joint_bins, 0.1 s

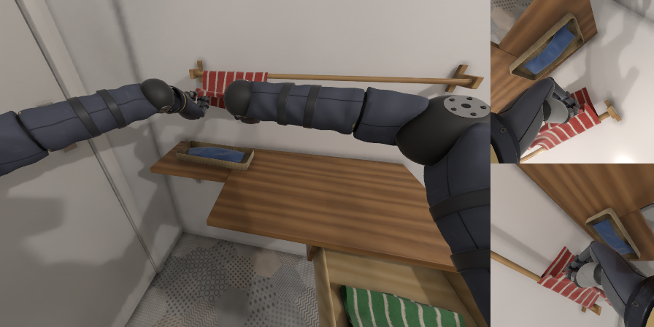R joints 115 10 -101 77 47 -73 -97, 732 -33 1080, 96 -11 27, 27 -3 -96, 0, tips 14 40 125, 21 49 125, 4 49 126, -13 47 122, -28 49 109. L joints 110 36 -97 81 56 -43 -127, 776 168 1079, 94 -20 28, -28 5 96, 0, tips 14 -41 124, 21 -49 125, 3 -46 125, -12 -47 121, -28 -49 110. Torso joints 488. Base. Head 0 33. Camera 139 0 1220, 84 0 -54, 0 -100 0

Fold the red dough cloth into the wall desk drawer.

133 125 135 120 146 119 115 0 128 128 128 128 128 128 128 128 128 128 128 128 128 128 128 135 126 131 122 150 114 111 0 128 128 128 128 128 128 128 128 128 128 128 128 128 128 128 128 128 128 128 128 128
